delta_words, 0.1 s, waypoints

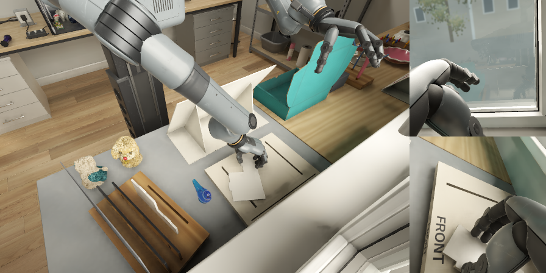R 158 627 465, 1 100 -1, 100 -1 8, 40, tips 17 17 124, 26 73 125, 6 75 125, -15 70 121. L 352 271 497, -2 71 -70, -75 46 48, 96, tips 17 13 122, 29 -106 123, 6 -107 125, -18 -107 121. Base. Camera 665, 0 73 68, 100 0 0

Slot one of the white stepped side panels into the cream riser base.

R left 16 down 2 away 10 ccw 8 close 1t500502500i500502500m500499499r499504500 L near 1 tipaway 0i500500500m500500500
